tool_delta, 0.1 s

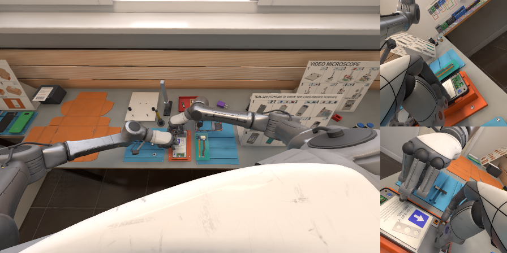R -81 715 363, -12 98 -18, -99 -13 -5, 1, tips 18 38 122, 19 63 123, 7 49 68, -11 47 60. L -90 706 272, 31 95 -1, -95 31 1, 0, tips 23 -48 87, 18 -52 135, 6 -47 80, -11 -44 71. Base. Head -18 60. Camera 744, 0 87 50, 100 0 0

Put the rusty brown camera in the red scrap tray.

R501501494500500500499t501505498i500496498m500500500r500500500 L500502508499500500500t500500500i499497501m500500500r500500500 E501500
